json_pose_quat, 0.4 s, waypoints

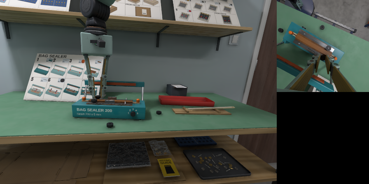R 642 -486 96, 0 0 -100, 97 26 1, 25. Base. Camera 540 102 237, -14 -96 -23, -99 13 4
{"arm": {"position": [0.642, -0.486, 0.096], "rotation": [0.001, 0.608, 0.794, 0.003], "gripper": 0.025}, "base": [0.000, 0.000, 0.000]}

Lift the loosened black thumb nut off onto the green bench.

{"arm": {"rotation": [0.001, 0.640, 0.769, 0.003], "gripper": 0.037}}
